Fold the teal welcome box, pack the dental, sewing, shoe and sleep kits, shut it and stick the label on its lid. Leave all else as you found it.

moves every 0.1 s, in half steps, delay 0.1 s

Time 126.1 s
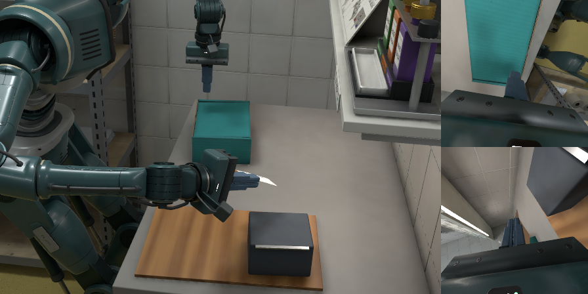C528 R521648494572531562479595477000e407628457 L496656615501600500400501508000e480572682

R488500611497458503500e546524514
R487500610496458505500
R487500610496458505500
R487502610496458505500
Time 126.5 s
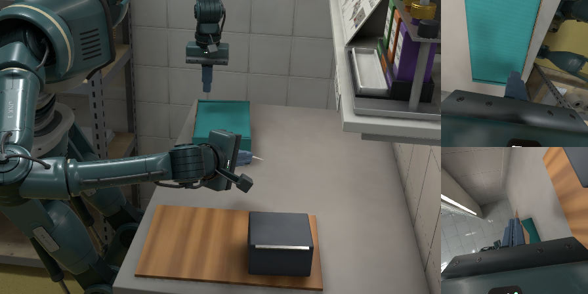C528 R518648518549535580485594468000e417634461 L496656615501600500400501508000e480572682

R487500610496458505500
R487500610495458503500
R487500610495458503500
R487500610497458503500e582514549
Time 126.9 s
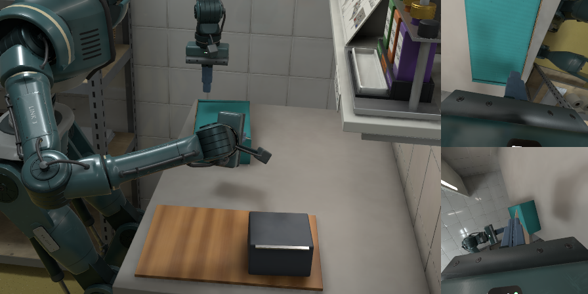C528 R516648541521539590494592461000e433639469 L496656615501600500400501508000e480572682

R487500610497458503500e582508555
R487500610496460505500e581504562
R489502610495464503500e577504567
R492506610496472502500e567506569
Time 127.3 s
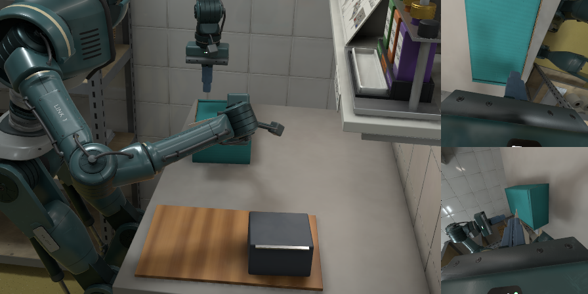C528 R513649564494542591503591458000e450640482 L496657615501600500400501508000e480572682

R497510611499484502500e551508566
R502512610
R506522606
R511534594
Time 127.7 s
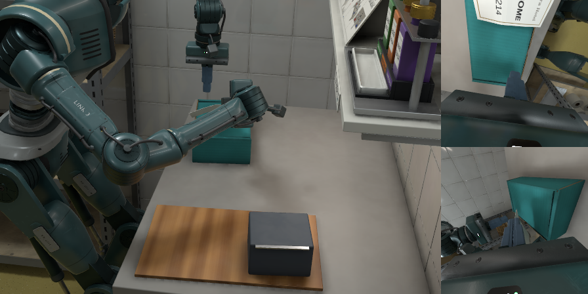C528 R513652588486542590506591458000e460643496 L496656615501600500400501508000e480572682

R523562559
R532580525
R521560503
R508524499
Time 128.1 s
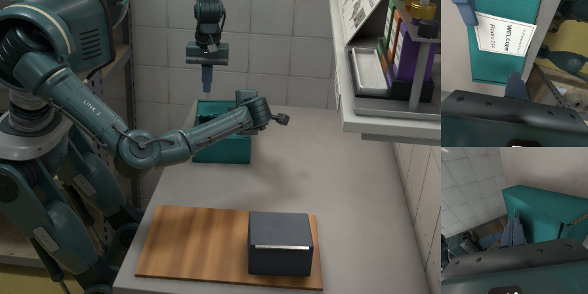C528 R518665596487542590505591458000e462647506 L497657615501600500400501508000e480572682

hold
hold
hold
hold
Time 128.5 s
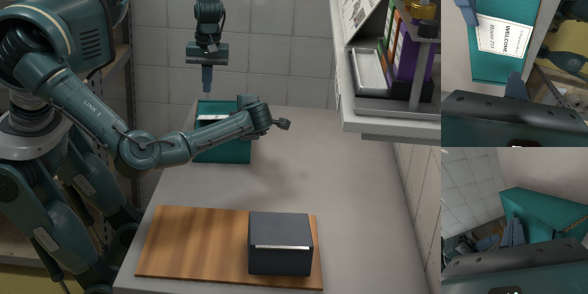C528 R518665596487542590505591458000e462647506 L496656615501600500400501508000e480572682

hold
R501498498
hold
hold
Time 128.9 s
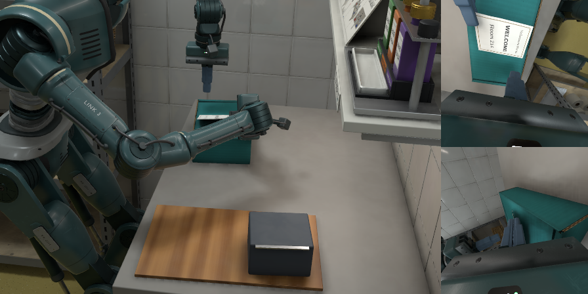C528 R519665595487542590505591458000e462647506 L496656615501600500400501508000e480572682

hold
R509500508 L501528477
R516500512 L501556456
R515500510 L502564452
